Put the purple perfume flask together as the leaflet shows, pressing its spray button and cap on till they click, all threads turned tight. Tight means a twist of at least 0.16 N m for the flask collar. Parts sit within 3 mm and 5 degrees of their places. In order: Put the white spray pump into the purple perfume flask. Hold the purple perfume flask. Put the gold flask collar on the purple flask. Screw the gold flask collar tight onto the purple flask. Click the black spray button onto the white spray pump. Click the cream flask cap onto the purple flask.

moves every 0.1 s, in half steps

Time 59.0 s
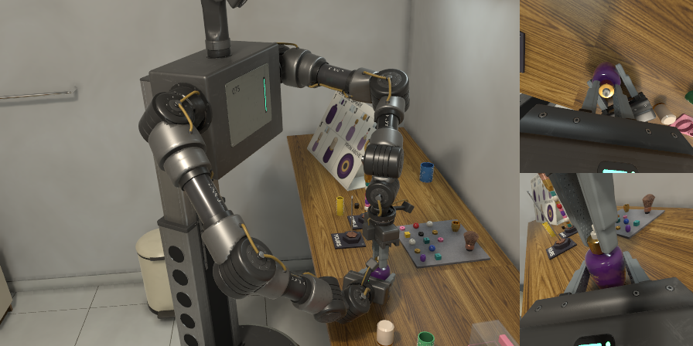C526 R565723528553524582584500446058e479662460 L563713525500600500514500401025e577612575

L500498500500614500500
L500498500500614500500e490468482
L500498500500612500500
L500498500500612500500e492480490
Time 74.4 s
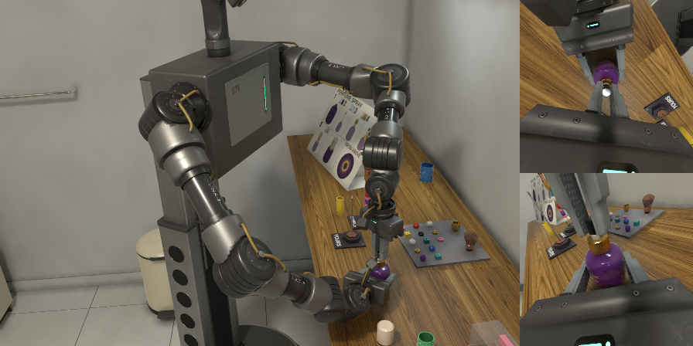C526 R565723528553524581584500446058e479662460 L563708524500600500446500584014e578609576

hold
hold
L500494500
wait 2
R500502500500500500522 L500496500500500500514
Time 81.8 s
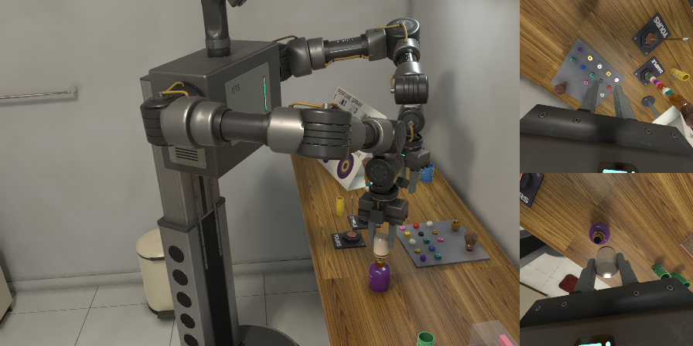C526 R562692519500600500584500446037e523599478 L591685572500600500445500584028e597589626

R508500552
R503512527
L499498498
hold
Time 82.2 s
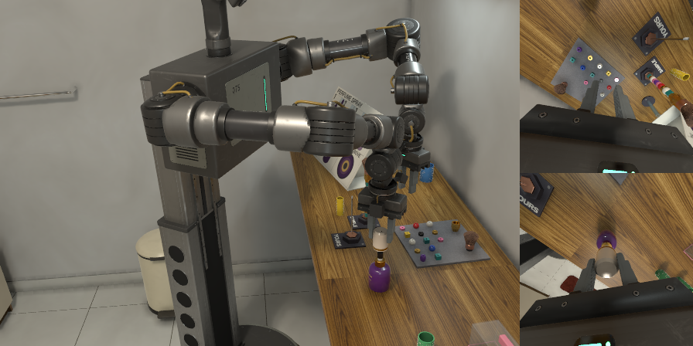C526 R563694524500600500584500446037e525600484 L592685571500600500445500584028e597590626

hold
hold
hold
hold
hold
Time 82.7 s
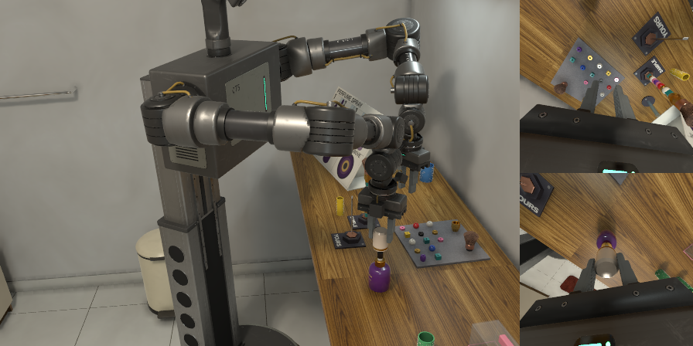C526 R563694525500600500584500446037e525600483 L592685572500600500445500584028e597589626

R502518499
R503536501
R501550502
R501550502
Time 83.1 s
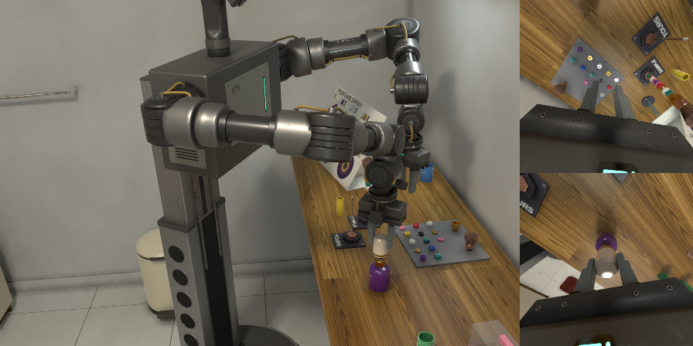C526 R563699525500600500584500446037e526605485 L591685572500600500445500584028e597589626

R500544500
R500534500
R498524501
R500518500
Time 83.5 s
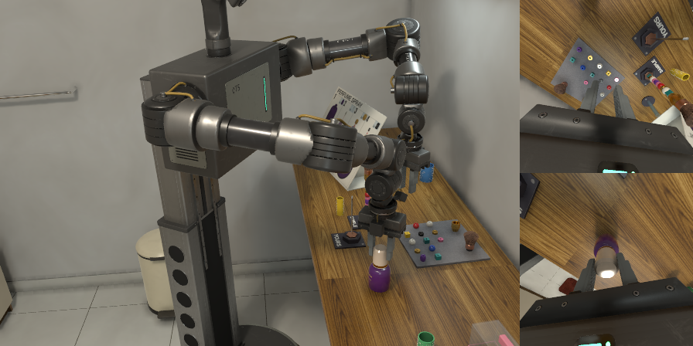C526 R563708525500600500584500446037e526610486 L592685572500600500445500584028e597589626

R500514500
R500520500
R500526500
R500530500
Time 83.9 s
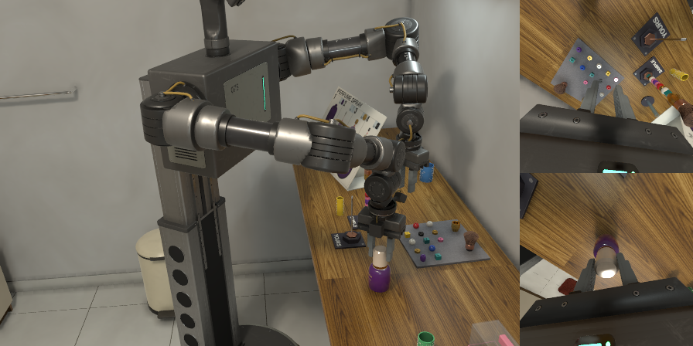C526 R563708525501600500584499446037e526611486 L591684572500600500445500584028e597589626

R500530500
hold
hold
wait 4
R500520500
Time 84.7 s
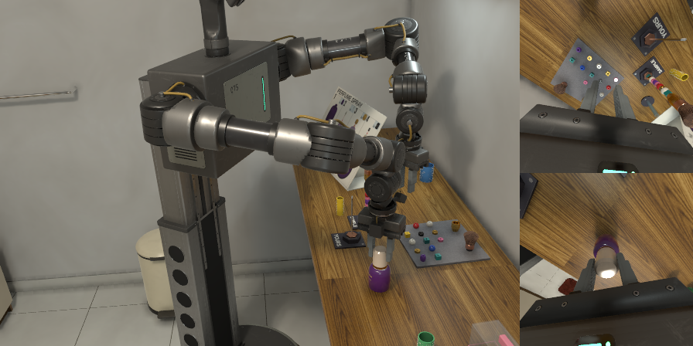C526 R563708525500600500584500446037e526611486 L591684572500600500445500584028e597590626

R500512500
R500502500
R500494500
R500492500
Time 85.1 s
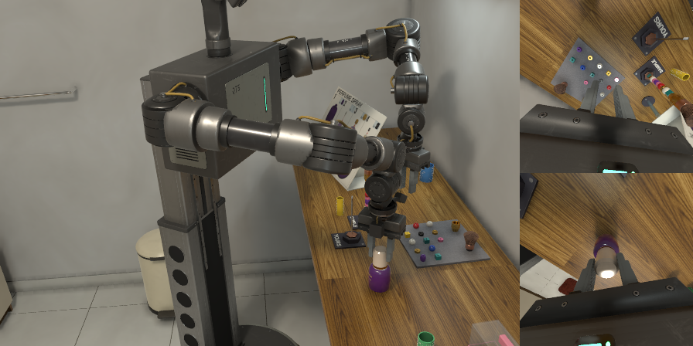C526 R563708525500600500584500446037e526610486 L592685572500600500445500584028e597590626

hold
hold
hold
hold
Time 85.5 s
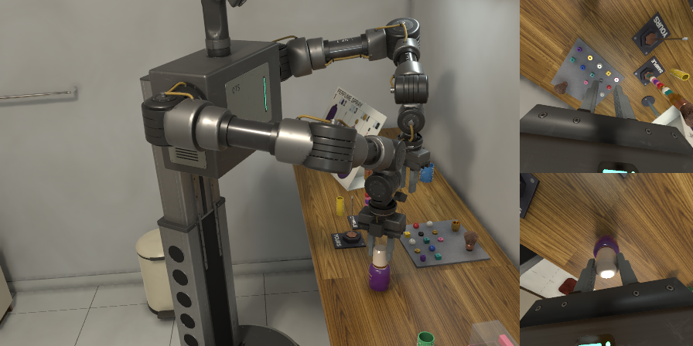C526 R563708525500600500584500446037e526610486 L592685572500600500445500584028e597589626

R500500500
R500502500
R500502500
R498502501
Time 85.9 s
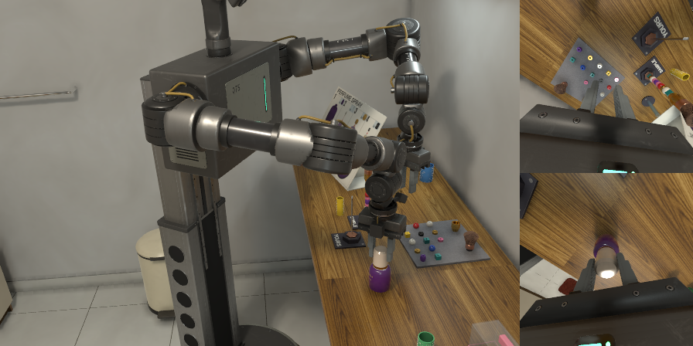C526 R564708525500600500584500446037e526610486 L592685572500600500445500584028e597589626

hold
hold
hold
R500502500501500502516
hold
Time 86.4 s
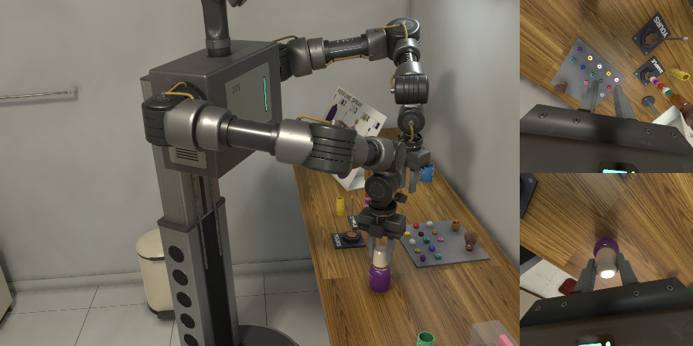C526 R564708525500600500584500446037e526610486 L592685572500600500445500584028e597589626

hold
hold
hold
hold
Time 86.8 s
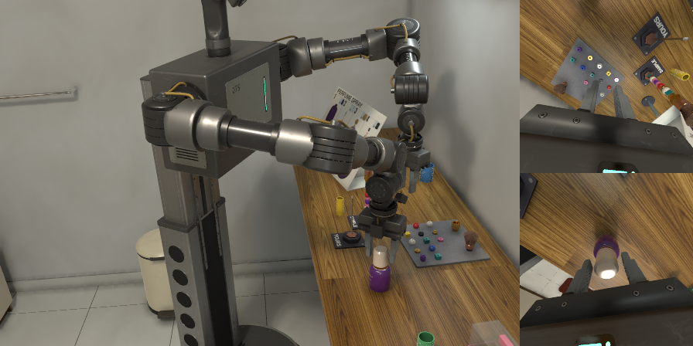C526 R564709525500600500584500446053e526611486 L592685572500600500445500584028e597589626

R498488501
R498472501
R500454500
R499440498
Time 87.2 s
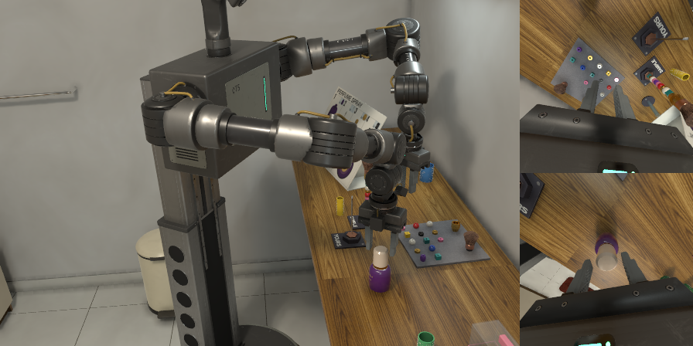C526 R563702525500600500584500446053e526607485 L592685572500600500445500584028e597589626

R495434491
R491436480
R479442465e480444462
R462450452e470434451
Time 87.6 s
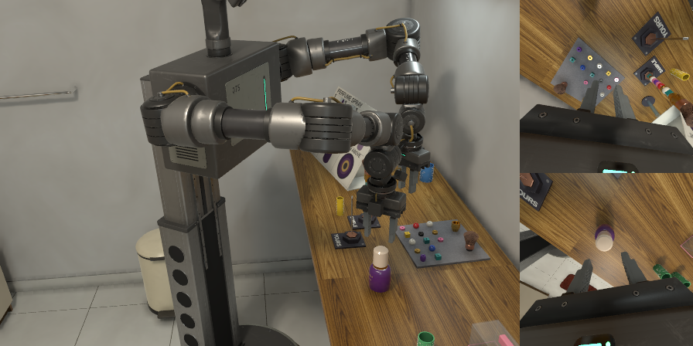C526 R561689520500600500584500446053e523597480 L592685572500600500445500584028e597589626

R452456472
R453462517
R465472546
R479482548
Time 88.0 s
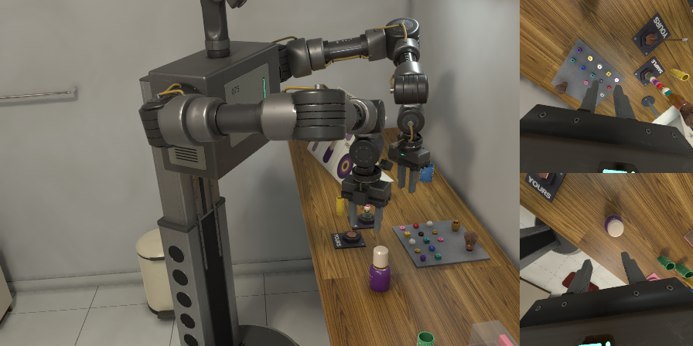C526 R552682522500600500584500446053e520589476 L591684571500600500445500584028e597590626

R490490531
hold
R497500499500500500500
hold
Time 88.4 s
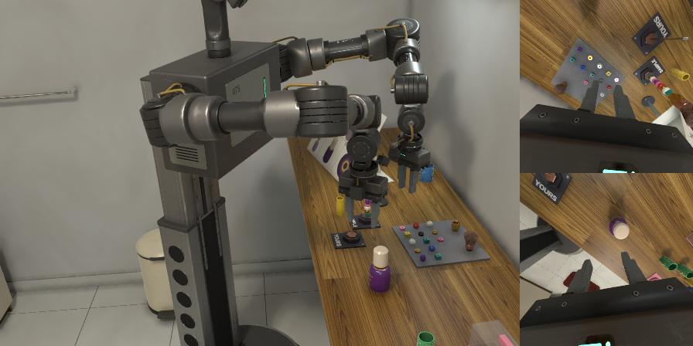C526 R551681525500600500584500446053e521588478 L592685571500600500445500584028e597590626

hold
hold
hold
hold
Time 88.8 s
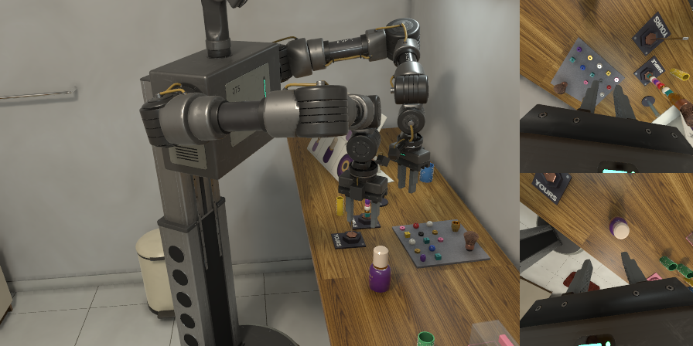C526 R551681525500600500584500446053e521588478 L592685572500600500445500584028e597590626

hold
hold
hold
hold
hold
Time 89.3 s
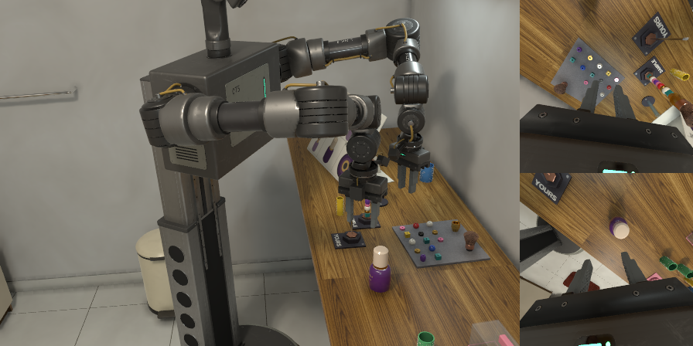C526 R551681525500600500584500446053e521588478 L592685572500600500445500584028e597590626

hold
hold
hold
hold
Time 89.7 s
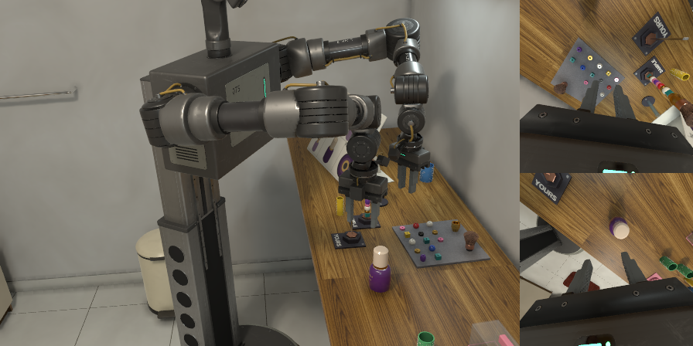C526 R551681525500600500584500446053e521588478 L592685572500600500445500584028e597590626

done
